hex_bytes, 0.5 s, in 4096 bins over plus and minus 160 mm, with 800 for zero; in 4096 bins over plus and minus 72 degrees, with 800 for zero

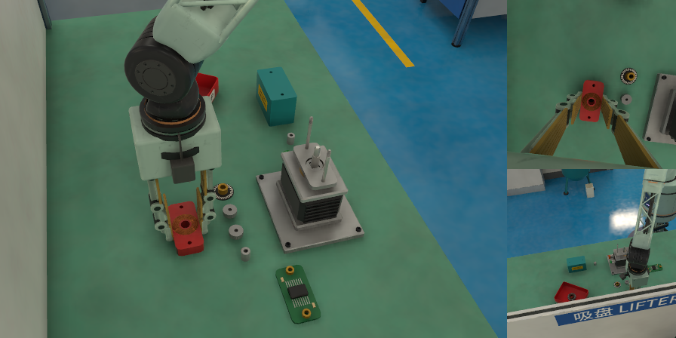R -95 706 533, 0 100 0, 96 0 27, 47. Base. Camera 732, 3 73 68, 100 -3 0

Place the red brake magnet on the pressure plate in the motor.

7FF8E143A800800800C6E800800800
